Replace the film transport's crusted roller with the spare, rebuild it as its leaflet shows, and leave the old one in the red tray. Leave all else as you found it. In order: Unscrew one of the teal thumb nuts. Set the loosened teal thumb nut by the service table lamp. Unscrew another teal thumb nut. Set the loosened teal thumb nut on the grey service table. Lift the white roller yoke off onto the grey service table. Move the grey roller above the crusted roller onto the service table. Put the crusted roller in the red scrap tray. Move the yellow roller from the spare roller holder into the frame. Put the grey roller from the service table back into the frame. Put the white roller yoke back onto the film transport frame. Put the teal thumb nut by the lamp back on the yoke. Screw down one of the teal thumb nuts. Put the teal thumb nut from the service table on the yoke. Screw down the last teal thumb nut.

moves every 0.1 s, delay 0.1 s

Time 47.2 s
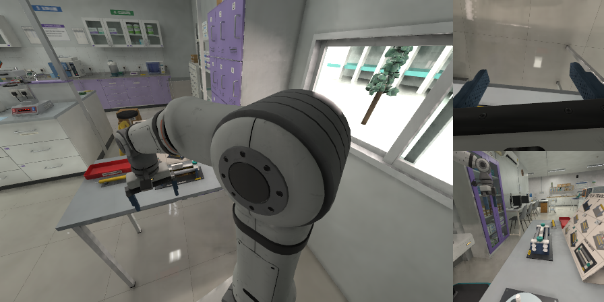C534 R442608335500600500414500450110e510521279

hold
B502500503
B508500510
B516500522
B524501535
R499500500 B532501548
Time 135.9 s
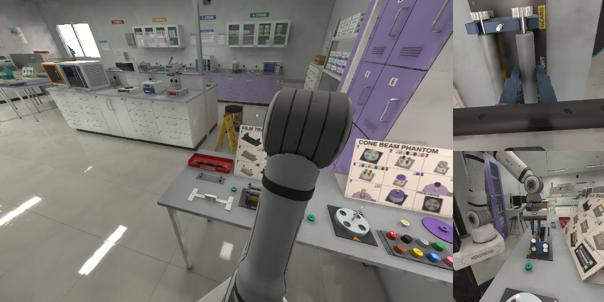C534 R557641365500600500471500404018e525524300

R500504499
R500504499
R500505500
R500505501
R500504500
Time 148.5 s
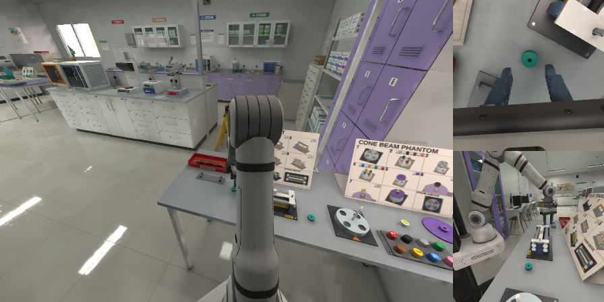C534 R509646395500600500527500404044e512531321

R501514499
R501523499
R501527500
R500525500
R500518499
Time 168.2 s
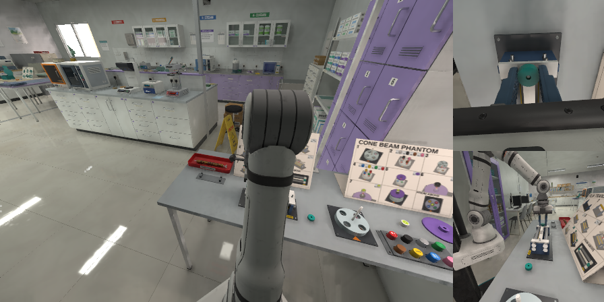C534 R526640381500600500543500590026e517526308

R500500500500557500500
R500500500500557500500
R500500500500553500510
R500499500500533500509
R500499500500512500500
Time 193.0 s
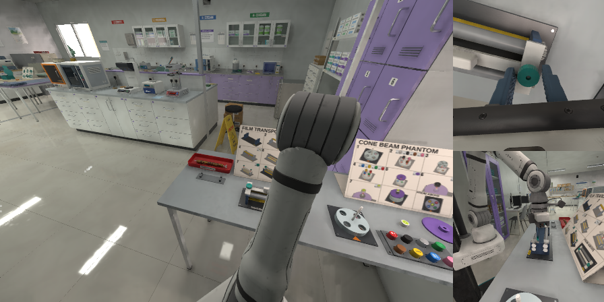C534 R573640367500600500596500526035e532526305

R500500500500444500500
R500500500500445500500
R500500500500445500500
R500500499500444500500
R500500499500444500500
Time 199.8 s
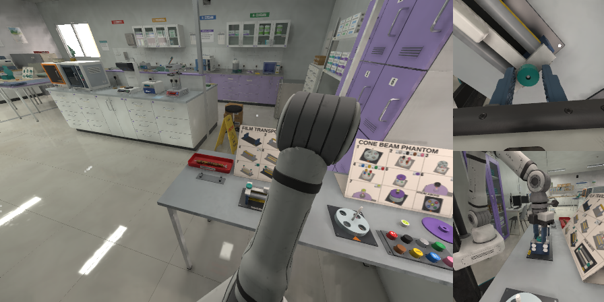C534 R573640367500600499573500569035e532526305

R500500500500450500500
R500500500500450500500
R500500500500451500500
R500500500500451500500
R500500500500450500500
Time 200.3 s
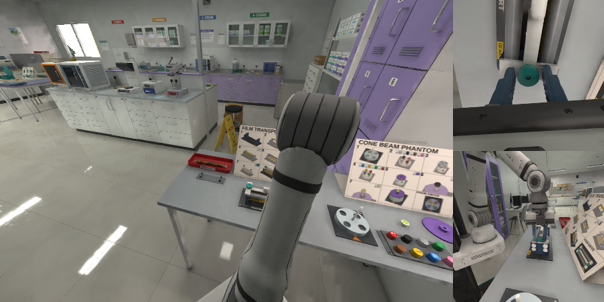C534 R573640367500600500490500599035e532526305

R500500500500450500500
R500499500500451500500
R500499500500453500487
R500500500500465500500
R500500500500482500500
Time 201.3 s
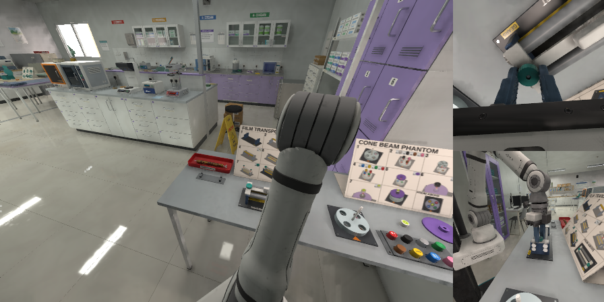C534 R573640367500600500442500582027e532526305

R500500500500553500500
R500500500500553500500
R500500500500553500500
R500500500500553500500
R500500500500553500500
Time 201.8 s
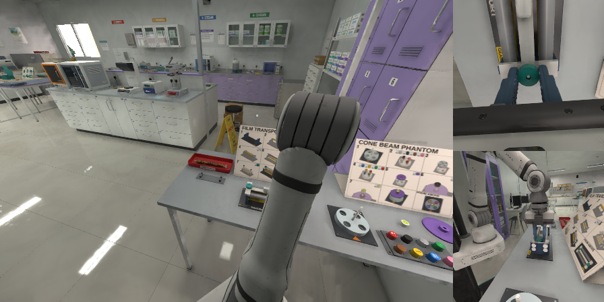C534 R573640367500600500545500590027e532526305

R500500500500553500500
R500500500500550500500
R500500500501532500500
R500500500501512500500
hold
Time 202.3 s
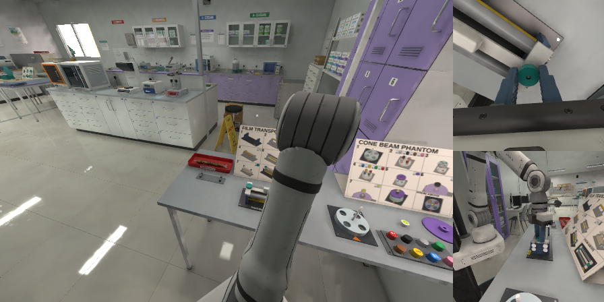C534 R573640367500600500594500534026e532526305

hold
R500500500500501500511
hold
hold
hold
hold
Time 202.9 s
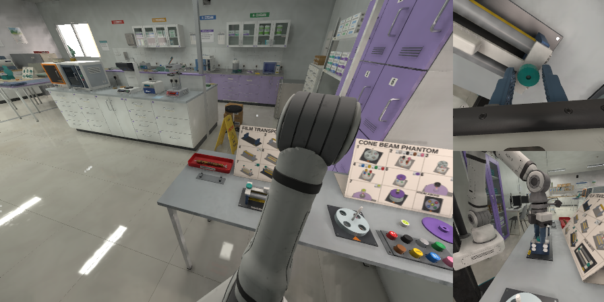C534 R573640367500600500594500533037e532526305

hold
R500495500500500500533
R500487500
R499478497
R498470491
R496464485
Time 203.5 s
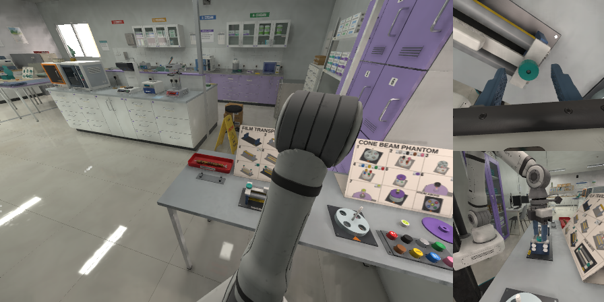C534 R573634366500600500594500533069e529524299

R494461479
R494466479
R495476483
R497487490
R498495496
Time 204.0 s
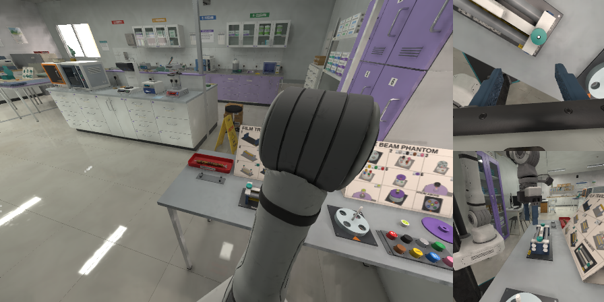C534 R570618358500600501594500533070e522521288

hold
R500500500
hold
hold
hold
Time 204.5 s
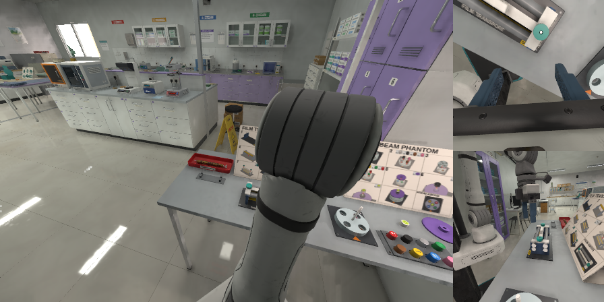C534 R570616356500600500594500533070e521521286

hold
hold
hold
hold
hold
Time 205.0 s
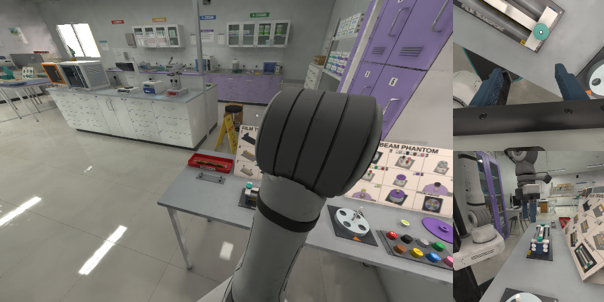C534 R570616356500600500594500533070e521521286

done
